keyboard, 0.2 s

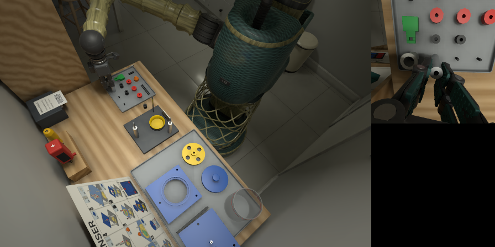R -291 802 626, 0 100 0, 38 0 -92, 16. Camera 879, 8 88 47, 100 -9 0

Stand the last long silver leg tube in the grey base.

> d1 r13 s1 x16
